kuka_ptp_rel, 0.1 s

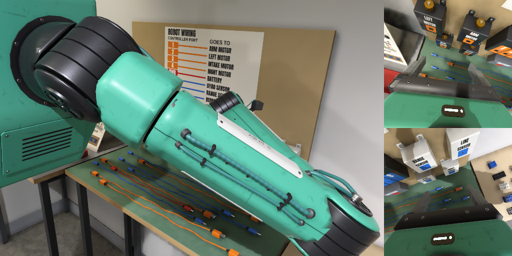R joints 39 51 -51 125 -150 89 -113, 564 -267 1020, 56 -10 -82, -18 -98 0, 93. L joints 84 58 -105 123 -140 70 -94, 574 277 1025, 57 9 -82, 13 -99 -1, 110. Torso joints 761. Base. Camera -146 -589 1385, 75 57 -35, 62 -79 5

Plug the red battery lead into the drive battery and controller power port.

R: PTP_REL {A1 -0.48, A2 -1.74, A3 -0.80, A4 -0.12, A5 -2.54, A6 2.87, A7 3.58}
R: GRIP(83.0)
